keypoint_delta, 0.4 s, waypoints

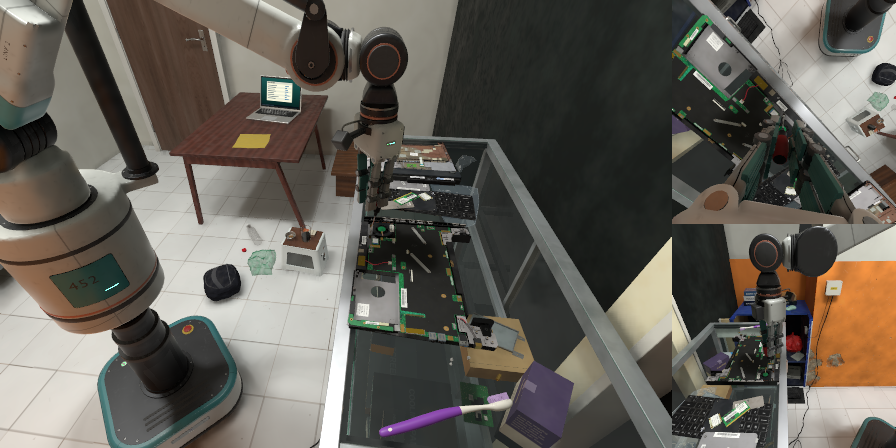R 73 358 537, 1 100 0, -44 1 90, 20. Camera 1462, 0 63 78, 100 0 0

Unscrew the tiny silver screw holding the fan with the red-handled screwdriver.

R503502499498500532494499470
